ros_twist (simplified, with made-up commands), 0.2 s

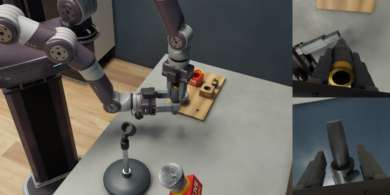R 366 405 136, 45 89 0, -89 45 0, 58. L 366 405 170, 0 0 -100, 88 47 0, 34. Base. Camera 1093 -115 921, -66 36 -66, 48 88 0

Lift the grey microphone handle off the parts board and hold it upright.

right_twist: {linear: {x: 0.000, y: -0.002, z: -0.001}, angular: {x: 0.00, y: 0.00, z: 0.00}}
right_gripper: {position: 0.018}
left_twist: {linear: {x: 0.000, y: 0.000, z: 0.000}, angular: {x: 0.00, y: 0.00, z: 0.00}}
left_gripper: {position: 0.024}
cmd_vel: {linear: {x: 0.000, y: 0.000}, angular: {z: 0.00}}
